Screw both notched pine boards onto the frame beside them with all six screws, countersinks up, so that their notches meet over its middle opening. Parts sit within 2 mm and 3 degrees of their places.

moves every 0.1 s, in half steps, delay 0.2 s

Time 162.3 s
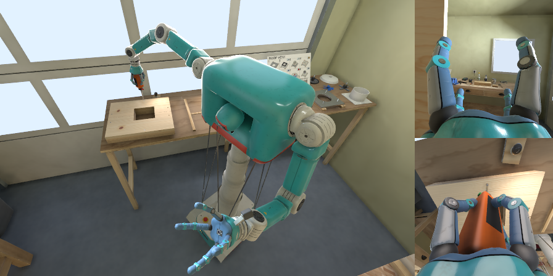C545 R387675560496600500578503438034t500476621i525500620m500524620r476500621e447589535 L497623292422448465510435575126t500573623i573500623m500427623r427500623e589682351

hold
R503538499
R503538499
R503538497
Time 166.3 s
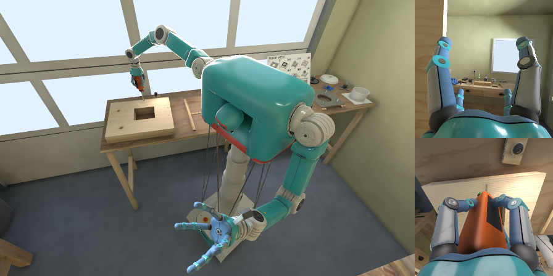C545 R387678560497600500580502440034t500476621i525500621m500525621r477500622e447590535 L496622293422448465509435575126t500573623i573500623m500427623r427500623e589682351

R553466451
R566484441497498501500
R572492436498496499500
R576496431
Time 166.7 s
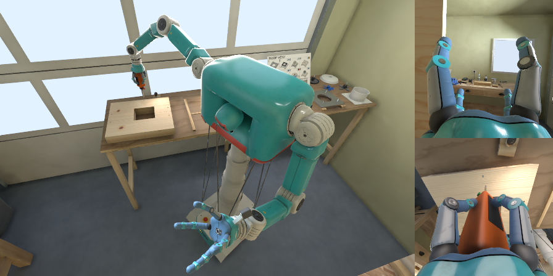C545 R393670554496600499580502440034t500476621i525500621m500525621r477500621e453577534 L496622293422448465509435575126t500573623i573500623m500427623r427500623e589682351

R573496433498498499500
R561496444498498499500
R544496459
R525498479500498500500
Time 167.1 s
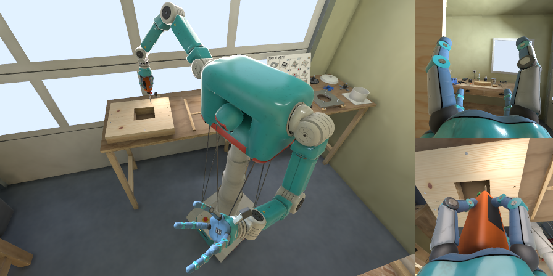C545 R409669540496600498581502441034t500476621i525500621m500525621r477500621e460563531 L496622293422448465509435575126t500573623i573500623m500427623r427500623e589682351

hold
hold
hold
hold
